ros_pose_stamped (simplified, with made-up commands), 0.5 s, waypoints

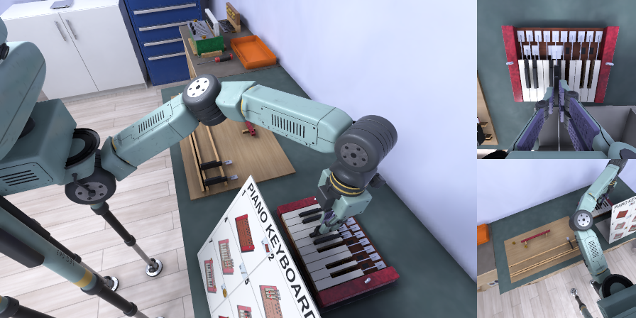R 748 -287 124, -1 1 -100, 0 -100 -1, 8. Base. Camera 497 -503 641, 16 66 -73, 96 -28 -4
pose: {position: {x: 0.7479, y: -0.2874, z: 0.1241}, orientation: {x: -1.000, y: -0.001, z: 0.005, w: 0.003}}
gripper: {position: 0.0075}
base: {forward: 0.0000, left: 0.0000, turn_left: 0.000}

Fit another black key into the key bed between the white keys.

pose: {position: {x: 0.7540, y: -0.3143, z: 0.0982}, orientation: {x: -1.000, y: -0.001, z: 0.001, w: 0.001}}
gripper: {position: 0.0000}
base: {forward: 0.0000, left: 0.0001, turn_left: 0.000}
